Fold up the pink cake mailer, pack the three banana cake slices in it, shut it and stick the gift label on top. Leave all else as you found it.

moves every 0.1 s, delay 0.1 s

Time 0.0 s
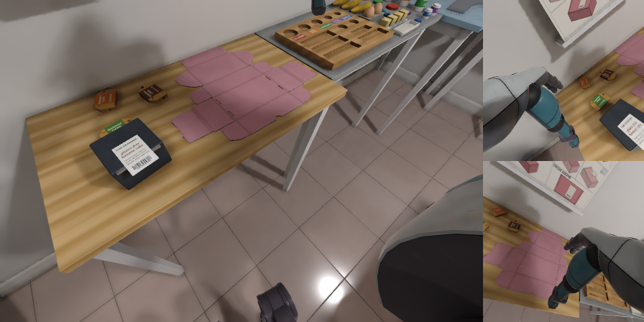C557 R523531363500600500451500587119t521486652i530630654m506630655e644476299 L403537313500600501549501413119t522514652i530370654m506370654e345525208 E471557

hold
B500499500
B500497501
B501493501
B501490502
B501486503
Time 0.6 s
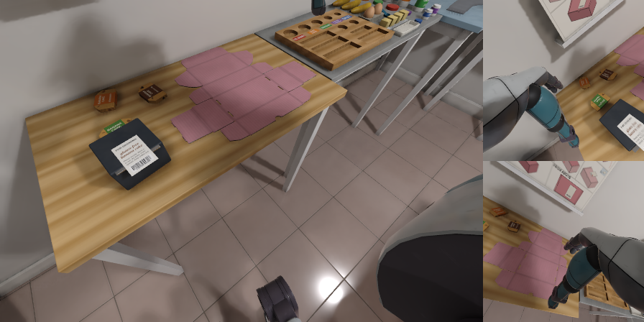C557 R523531363501600500451500587119t521486652i530630654m506630655e645476299 L403537313500600501549501413119t522514652i530370654m506370654e345525208 E471557

B501483504
B502479504
B502476504
B503473505
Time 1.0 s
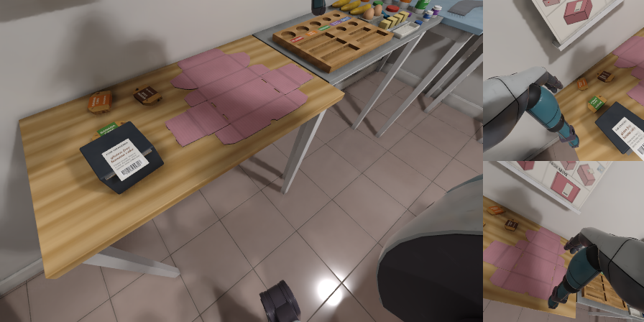C557 R523531363501600500451500587119t521486652i530630654m506630655e644476299 L403537313500600501549501413119t522514652i530370654m506370654e345525208 E471557

B503471506
B503469507
B503467507
B503464507
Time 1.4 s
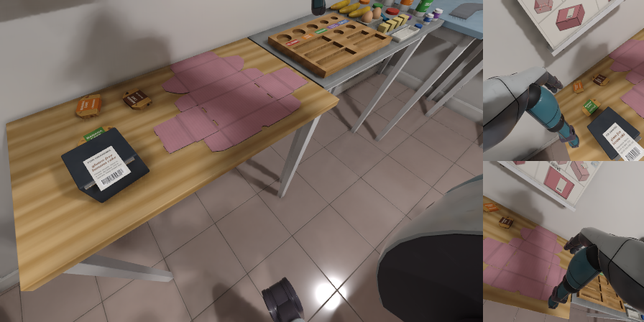C557 R523531363501600500451500587119t521486652i530630654m506630655e644476299 L403537313500600501549501413119t522514652i530370654m506370654e345525208 E471557

B503462507
B503461508
B504460508
B504459508
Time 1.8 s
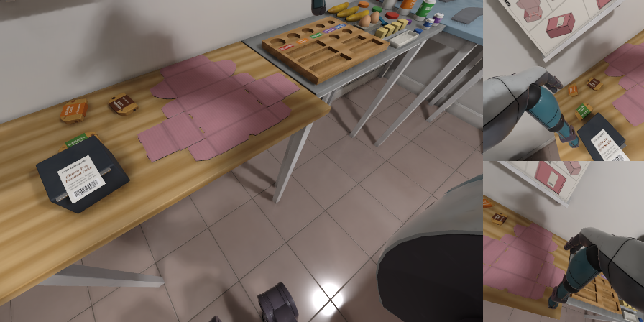C557 R523531363500600500451500587119t521486652i530630654m506630655e644476299 L403537313500600501549501413119t522514652i530370654m506370654e345525208 E471557

B504458508
B504458509
B504458509
B504458508
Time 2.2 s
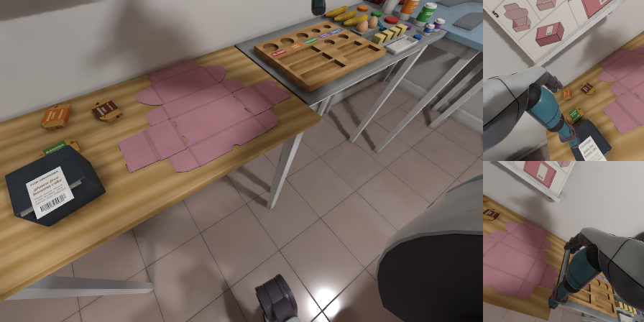C557 R523531363500600500451500587119t521486652i530630654m506630655e644476299 L403537313500600501549501413119t522514652i530370654m506370654e345525208 E471557

B504459508
B504460508
B503461508
B503463507
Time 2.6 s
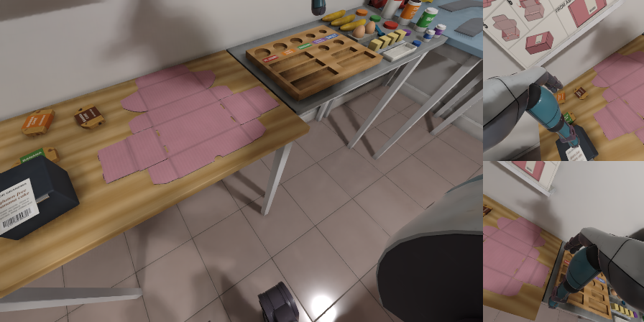C557 R523531363500600500451500587119t521486652i530630654m506630655e644476299 L403537313500600501549501413119t522514652i530370654m506370654e345525208 E471557

B503465507
B503467507
B503469506
B503471506
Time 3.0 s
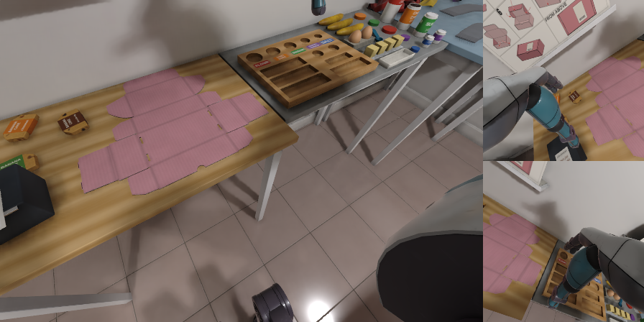C557 R523531363500600500451500587119t521486652i530630654m506630655e644476299 L403537313500600501549501413119t522514652i530370654m506370654e345525208 E471557

B503474505
B502477505
B501480504
B501483503
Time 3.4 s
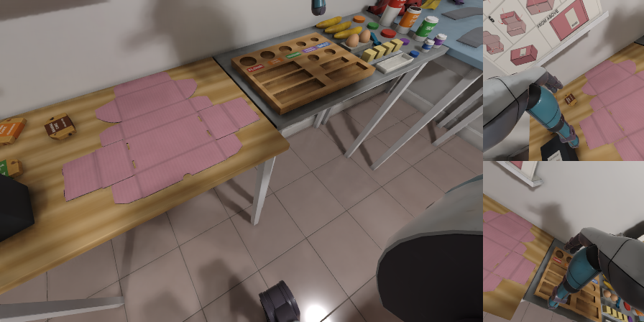C557 R523531363500600500451500587119t521486652i530630654m506630655e644476299 L403537313500600501549501413119t522514652i530370654m506370654e345525208 E471557

B501486503
B501490502
B501494501
hold
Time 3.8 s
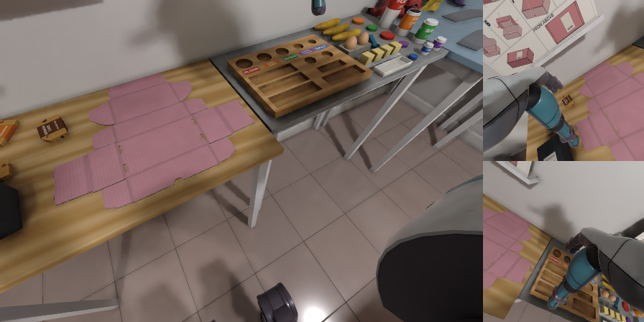C557 R523531363500600500451500587119t521486652i530630654m506630655e644476299 L403537313499600501549501413119t522514652i530370654m506370654e345525208 E471557

hold
hold
hold
hold
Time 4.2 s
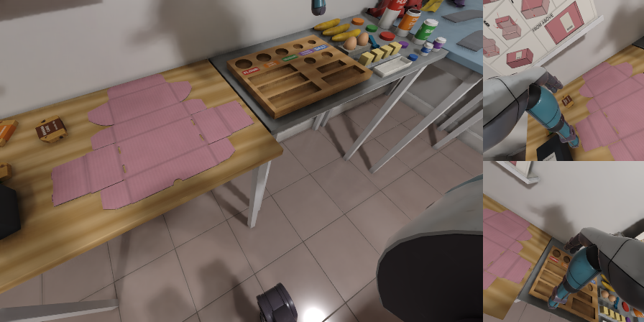C557 R523531363500600500451500587119t521486652i530630654m506630655e644476299 L403537313500600501549501413119t522514652i530370654m506370654e345525208 E471557

hold
R500498500 L500498500
R500493499e500494499 L500493500e501503505
R500488499e500487498 L500488499e502503507
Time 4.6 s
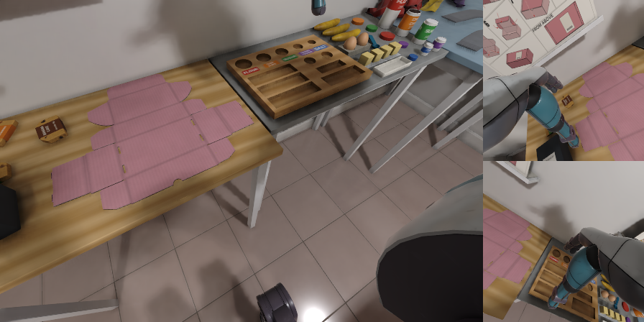C557 R523531363500600500451500587119t521486652i530630654m506630655e644476299 L403537313500600501549501413119t522514652i530370654m506370654e345525208 E471557

R500483500e500481498 L500484499e503499506
R500480500e500478497 L500481499e503493505
R500476500e500476496 L501476500e504490507
R500474499e500476496 L501473500e504488508
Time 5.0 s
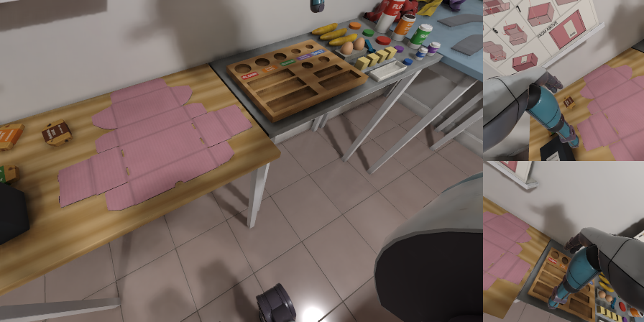C557 R522530364500600500451500587119t521486652i530630654m506630655e643475300 L402536314500600501549501413119t522514652i530370654m506370654e345530212 E471557

R500474500e500476496 L500474500e504487506
R500478500501500500500e500477497 L500479501e503486503
R500479500e500477497 L500479500e503485502
R500478500e500477497 L500478500e503484502
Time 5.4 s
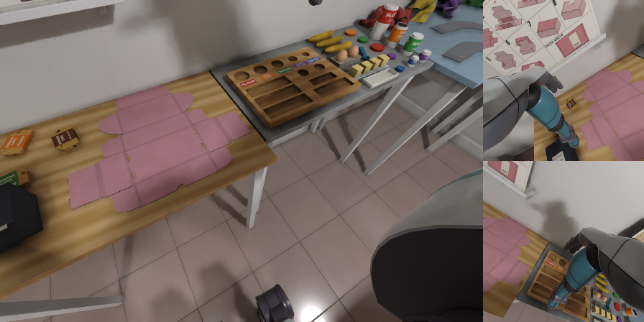C557 R521529366500600500451500587119t521486652i530630654m506630655e642474300 L401534316500600501549501413119t522514652i530370654m506370654e346533216 E471557

R500478500e499477497 L500478500501500501500e503484502
R500480500e500478498 L500480500e502485501
R500478500e500477497 L500478500e503484502
R500478500e500477497 L500478500e503483502
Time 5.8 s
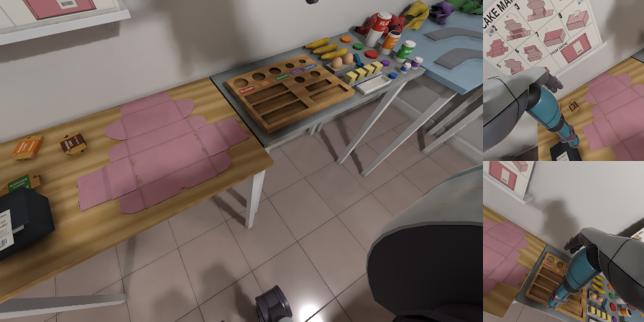C557 R520529367500600501451500587119t521486652i530630654m506630655e641473301 L400534318499600502549502413119t522514652i530370654m506370654e346536218 E471557

R500480500e500478498 L500481500e503484501
R500479500e500477497 L500479500e503483501
R500478500e500476496 L500477500e503482501
R500480499e500477497 L500479500e503482500
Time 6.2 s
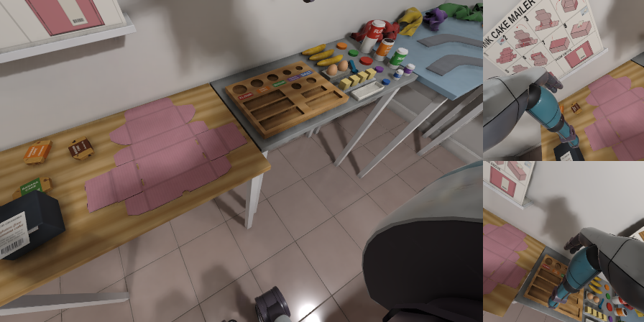C557 R519529369500600501451500587119t521486652i530630654m506630655e639472302 L399534320499600502549502413119t522514652i530370654m506370654e346537221 E471557

R500479500e500477497 L500479500e503482499
R500479500e500477497 L501480500e503482499
R501480500500500501500e500476496 L501480500e503482498
R501479500e501475496 L500479499e504481498
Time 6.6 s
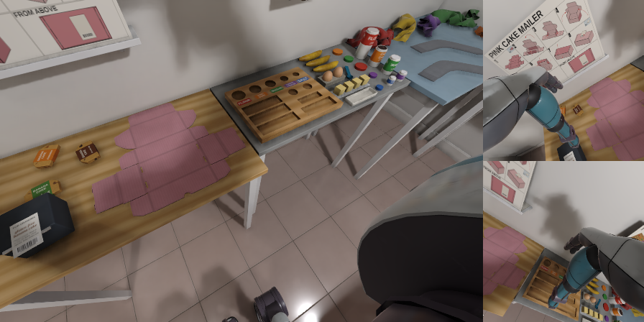C557 R518529371500600501451500587119t521486652i530630654m506630655e637471303 L398534322499600502549502413119t522514652i530370654m506370654e346539223 E471557

R501475500e499472496 L500475499e504479498
R500475499501500500500e498471496 L500475500e505479498
R500477499e498470496 L500477500e505479497
R500477499e498469495 L500477500e505479496
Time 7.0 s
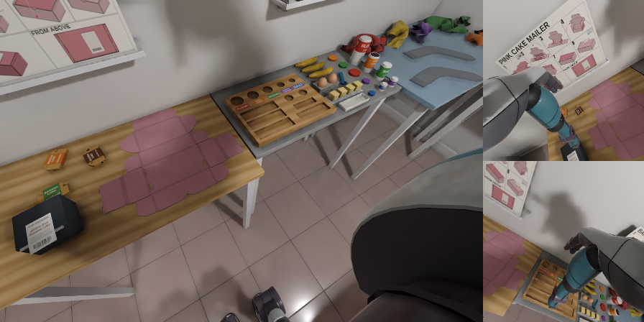C557 R516530375500600501451499587119t521486652i530630654m506630655e635471305 L396535325499600502549502413119t522514652i530370654m506370654e345541226 E471557

R500477500e498469495 L500477500e506479495
R500477500e497468495 L500477500e507479494
R500478500e496467495 L500479500e507479493
R500481500e495467495 L500482500e508481492
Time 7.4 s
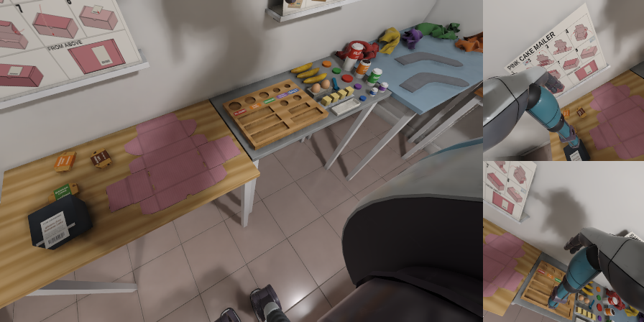C557 R513532380500600501451499587119t521486652i530630654m506630655e631470308 L393538331499600502549502413119t522514652i530370654m506370654e345544230 E471557

R500487501e494469496 L500488500e509484491
R499492502499500500500e495476498 L499492501500500500500e508490493
R499498502e495487501 L500499502e506499498
R499504502e497498503 L499505502499500499500e503507503
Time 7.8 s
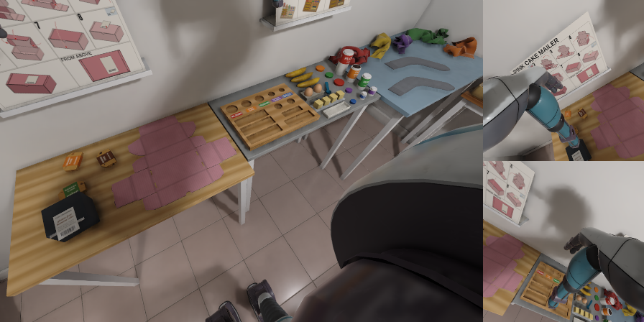C557 R509537388500600501451499587119t521486652i530630654m506630655e625468314 L389542338499600502549502413119t522514652i530370654m506370654e344548235 E471557

R499502502500500500500e500502501 L499502502
hold
R501495499
hold
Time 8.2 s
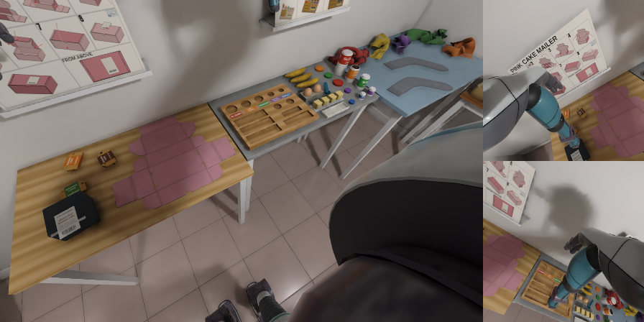C557 R508539389501600499451501587119t521486652i530630654m506630655e624468315 L388545339500600500549500413119t522514652i530370654m506370654e345551235 E471557

E504499
E524496
E555491
E585486
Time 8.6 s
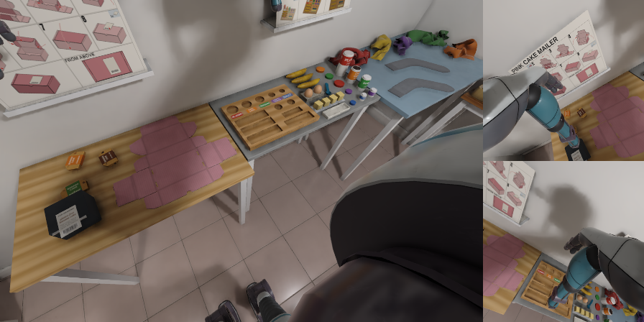C557 R511539389500600500453500588119t521486652i530630654m506630655e625469313 L390544342500600501547501412119t522514652i530370654m506370654e344551239 E472557

E601483
E594484
E567489
hold
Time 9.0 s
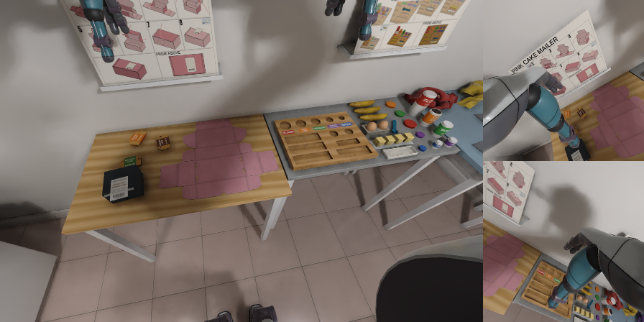C553 R566540374500600500487500599119t521486652i530630654m506630655e646470262 L436545372500600501513501401119t522514652i530370654m506370654e357552292 E493553

hold
hold
hold
hold
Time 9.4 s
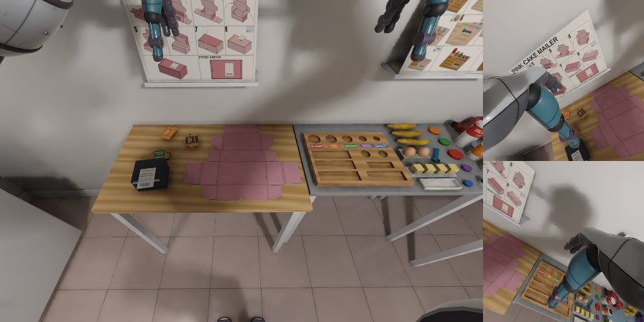C552 R583540364500600500499500600119t521486652i530630654m506630655e648470243 L454546379500600501500501400119t522514652i530370654m506370654e366552310 E500552

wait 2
L500500500
L500502501
L501506503
L502509505500501500500e503510501
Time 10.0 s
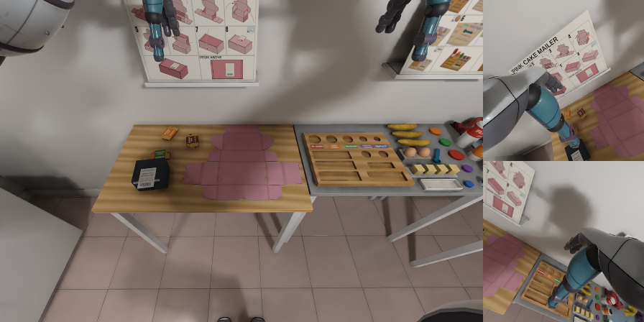C552 R583540364500600500499500600119t521486652i530630654m506630655e648470243 L454546379500600501500501400119t522514652i530370654m506370654e366552310 E500552

L502513506e505515501
L502516507500501499500e505518501
L503520509500501499500e505520500
L503524510499501499500e506523500
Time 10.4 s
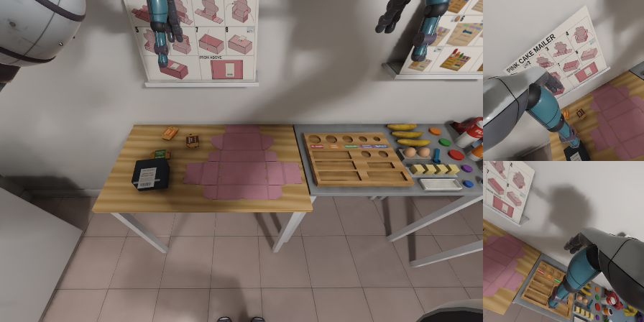C552 R583540364500600500499500600119t521486652i530630654m506630655e648470243 L455551382501600501499501400119t522514652i530370654m506370654e367558310 E500552

L503526511500501499500e507525499
L503530511499501499500e507529498
L503535511499501499500e508532497
L502536511500501499500e509534495
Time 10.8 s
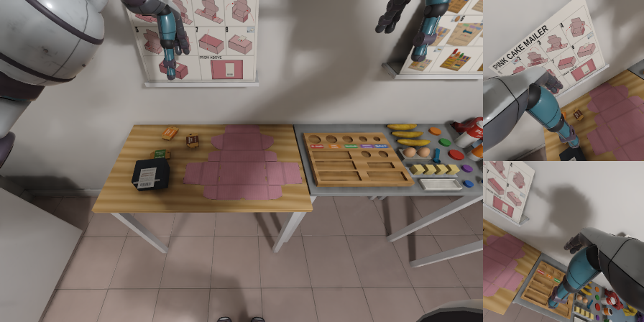C552 R583541364500600500500500600119t521486652i530630654m506630655e648470243 L456562386502600499497499400119t522514652i530370654m506370654e370568310 E500552

L501540510500501499500e509536492
L501543509499501499500e510538490
L500546508e511538489
L499548507499500500500e511539487
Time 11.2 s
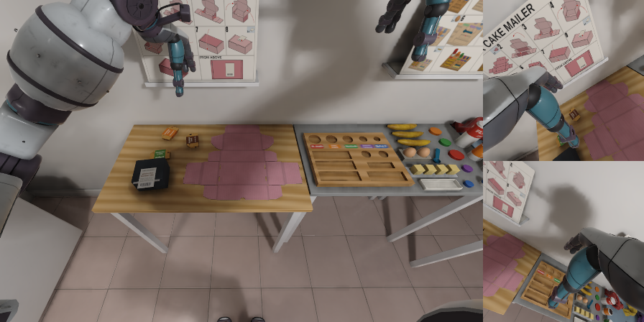C552 R583540364500600500499500600119t521486652i530630654m506630655e648470243 L457578390504600498496498400119t522514652i530370654m506370654e374582307 E500552

L499550506499500500500e511540485
L498550504499500500500e511539482
L497552502498500500500e511538480
L495552499498499500500e511537478
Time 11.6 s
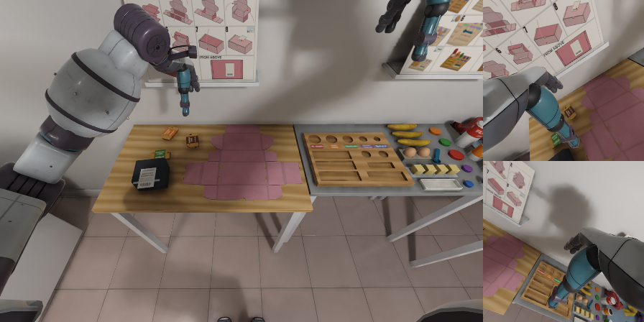C552 R583540364500600500499500600119t521486652i530630654m506630655e648470243 L457598393504600496495496400119t522514652i530370654m506370654e378598301 E500552

L494551498498499501500e510536477
L494551495498499501500e510534476
L494549494498499501500e510531476
L493547492498499502500e510529475
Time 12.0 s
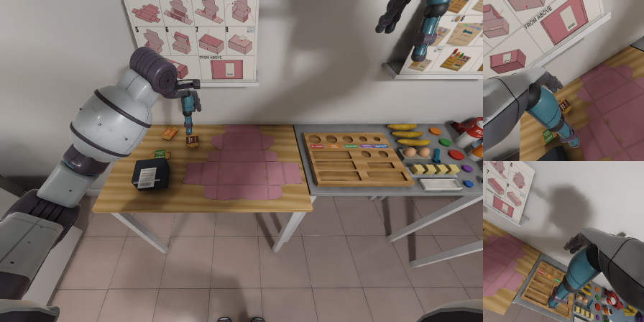C552 R583540364500600500499500600119t521486652i530630654m506630655e649470243 L454619392504600492496492400119t522514652i530370654m506370654e383613292 E500552

L493545491498499502500e509527476
L493542491498499502500e508524476
L493538490e508521478
L494533490499499502500e507518480
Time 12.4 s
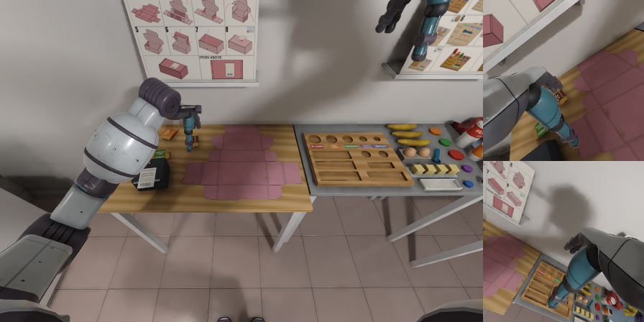C552 R583540364500600500499500600119t521486652i530630654m506630655e648470243 L451637389503599489498489401119t522514652i530370654m506370654e386624282 E500552

L494530490498499502500e506515482
L495525492e505512485
L496519494499499501500e504509488
L497515494e503507491
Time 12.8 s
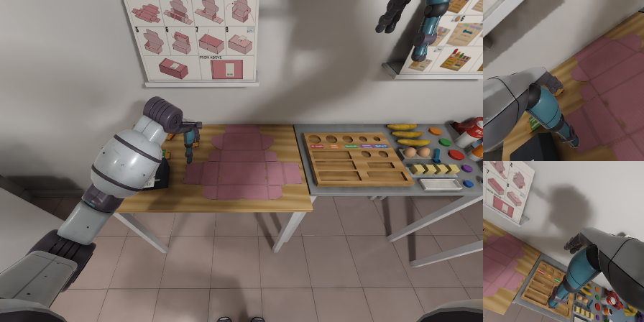C552 R583540364500600500499500600119t521486652i530630654m506630655e648470243 L449649385501599487499487401119t522514652i530370654m506370654e389630275 E500552

L498509497e502505494
L499504499
hold
hold
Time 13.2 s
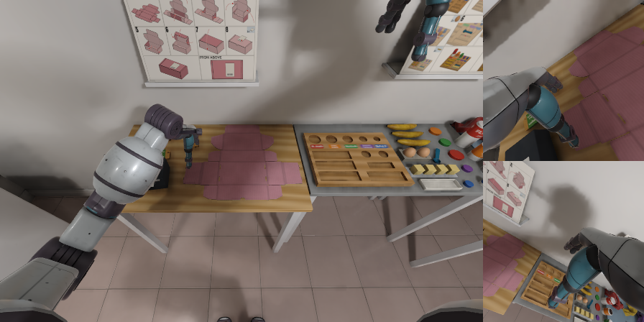C552 R583540364500600500499500600119t521486652i530630654m506630655e648470243 L448654383500599486500486401119t522514652i530370654m506370654e390633272 E500552

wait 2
R502501500
R505502500500501500500
R508502500
R511503499500502501500
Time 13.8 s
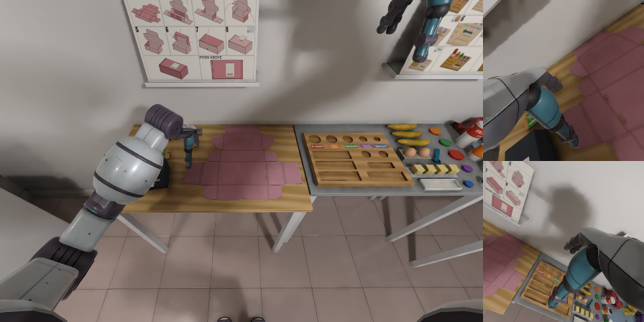C552 R585541364500600500500500600119t521486652i530630654m506630655e649471243 L448654383500599486500486401119t522514652i530370654m506370654e390633272 E500552

R513504499e510514496
R515505499500502502500e512517495
R518507499500502502500e512518495
R520508498500503501500e512517493
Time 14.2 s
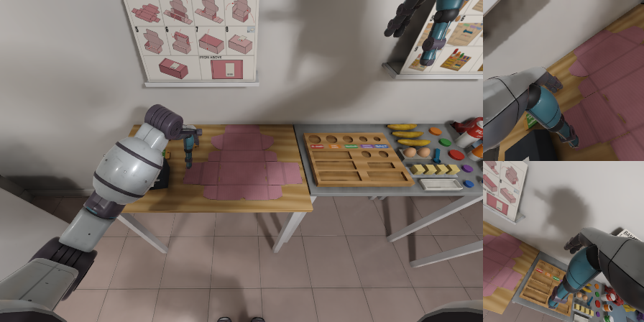C552 R590542364498600500503500600119t521486652i530630654m506630655e652475241 L448654383500599486500486401119t522514652i530370654m506370654e390633272 E500552

R521510497499503501500e512519494
R521512497499503502500e513522493 L500501499
R523514498499503502500e514525493
R524516497499503502500e515528492
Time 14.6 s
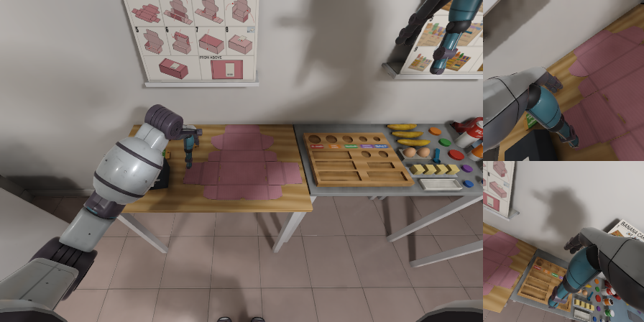C552 R598547363495600499507501600119t521486652i530630654m506630655e658483238 L448654383500599486500486401119t522514652i530370654m506370654e390633272 E500552

R524518496499503503500e514530493
R524522496498504503500e515533492
R523523496498504503500e514536494
R522526496498503503500e513538495
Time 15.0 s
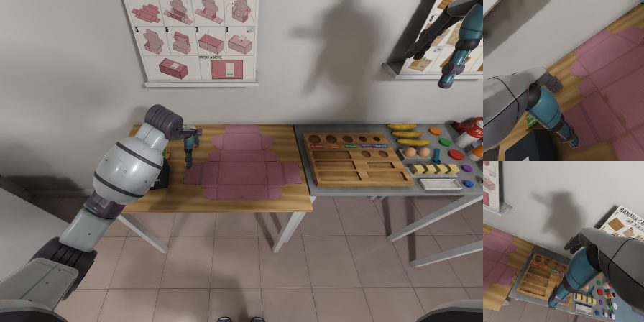C552 R608555361491600497512504599119t521486652i530630654m506630655e664496235 L448654383500599486500486401119t522514652i530370654m506370654e390633272 E500552

R521528496498503503500e512539494
R519531495497503503500e511540495
R517534495497503503500e510544496
R513534496497502504500e508545498
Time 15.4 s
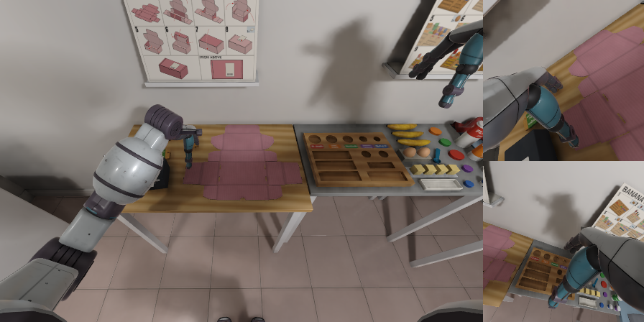C552 R616566359486599494516508598119t521486652i530630654m506630655e669513232 L448654383500599486500486401119t522514652i530370654m506370654e390633272 E500552

R510538496496502504500e507546498
R507540496496501504500e504549500
R504541497496501504500e502550499
R500543497496500504500e500549501
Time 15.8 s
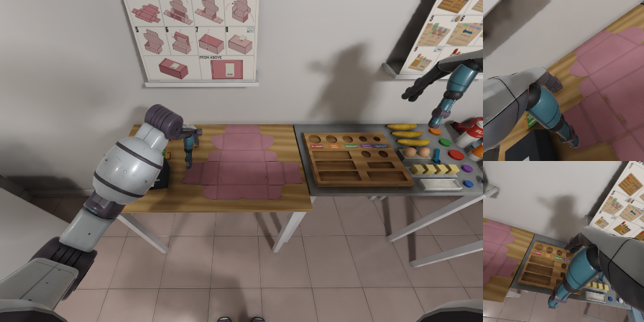C552 R619582358480597490517513598119t521486652i530630654m506630655e672533232 L448654383500599487500487401119t522514652i530370654m506370654e390633272 E500552

R495543498496500504500e498551503
R491542500497499504500e495551506
R490544502497499503500e492552508
R491544505498499501500e490552509
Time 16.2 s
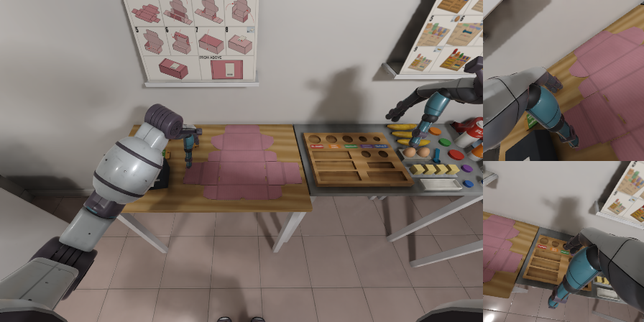C552 R617599357474595485516519597119t521486652i530630654m506630655e671554233 L448654383500599486500486401119t522514652i530370654m506370654e390632272 E500552

R491540508499499498500e487551512
R490543509499499497500e485551513
R486541511500498497500e482549514
R484540512500498497500e480547514
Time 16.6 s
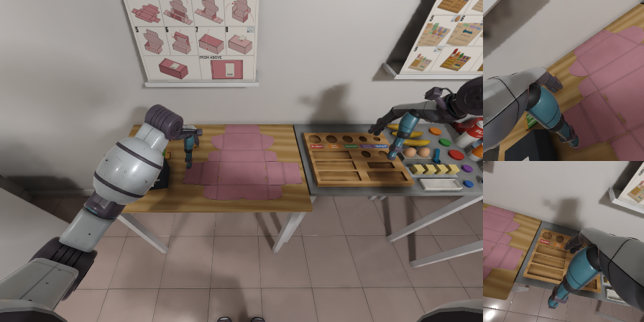C552 R613616360475595483515521597119t521486652i530630654m506630655e666575237 L448654383500599486500486401119t522514652i530370654m506370654e390633272 E500552

R480538512500498496500e478545516
R478537512500498496500e477544516
R474534513501498496500e475542517
R472531513501497496500e474539517
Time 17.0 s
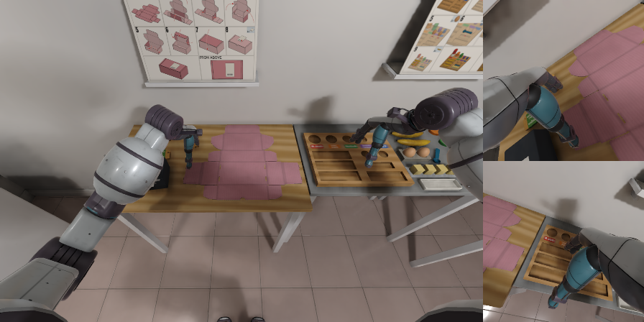C552 R605632365480596482512521597119t521486652i530630654m506630655e658594244 L448654383500599486500486401119t522514652i530370654m506370654e390633272 E500552

R470528513501497496500e472536518
R469526513500497496500e471534518
R467523513501497496500e471531518
R467521512501497496500e471529517
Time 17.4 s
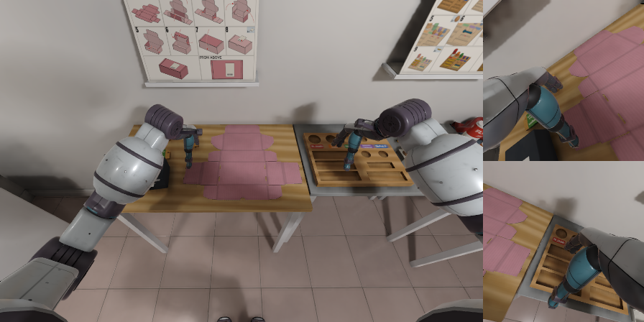C552 R593643371486597482510519598119t521486652i530630654m506630655e646609251 L448654384500599486500486401119t522514652i530370654m506370654e390633272 E500552

R466518511501497497500e471527517
R467515511501497497500e471524517
R467513511501497497500e472521516
R468510510501497497500e473519515
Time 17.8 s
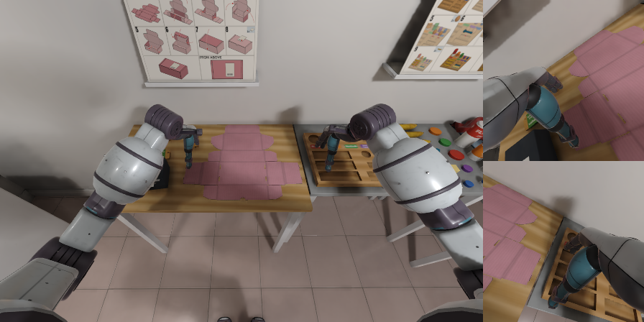C552 R580650375491598483506518598119t521486652i530630654m506630655e635620258 L448654383500599486500486401119t522514652i530370654m506370654e390633272 E500552

R469509509501498497500e474517514
R470508508502498497500e475515513
R472505508502498497500e477513512
R475504507501498497500e478511511
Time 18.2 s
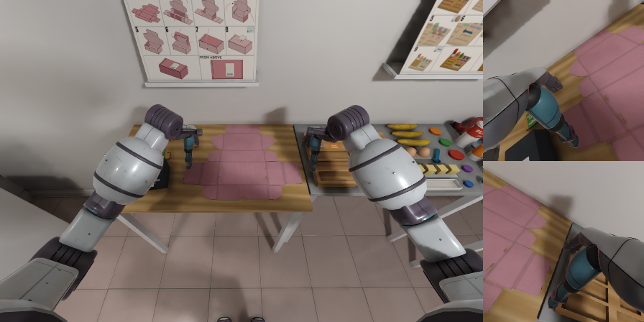C552 R568653379495599484504516599119t521486652i530630654m506630655e624627264 L448654383500599486500486401119t522514652i530370654m506370654e390633272 E500552

R477503506501498498500e480510510
R478501505501498498500e483508509
R482501504501498499500e485507507
R485501504501498499500e487505506
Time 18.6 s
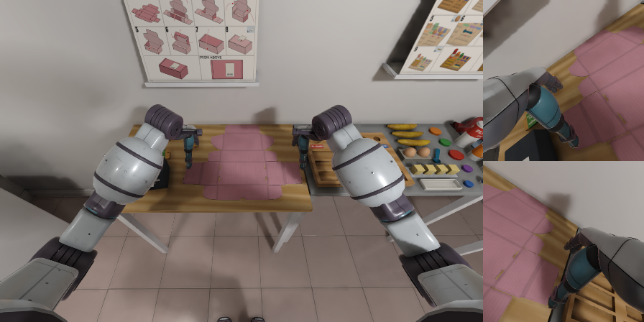C552 R559654381498599485502515599119t521486652i530630654m506630655e616631268 L448654383500599486500486401119t522514652i530370654m506370654e390633272 E500552

R488501503e490504505
R490501501e492503504
R494500501500500499500e495502502
R497499501
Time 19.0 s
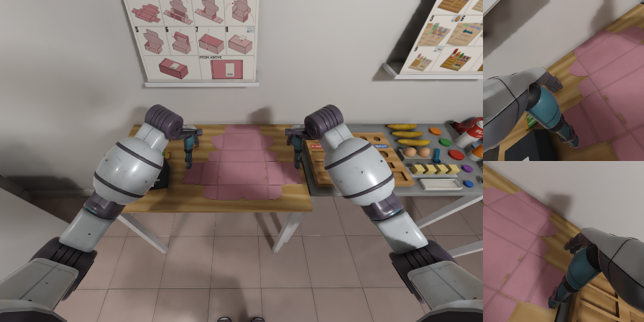C552 R554655382499599486500514599119t521486652i530630654m506630655e611633271 L448654383500599486500486401119t522514652i530370654m506370654e390633272 E500552

hold
R500501500
hold
hold
R500506500t500502501i500498501m500497500 L500507500t500498501i500502501m500503500
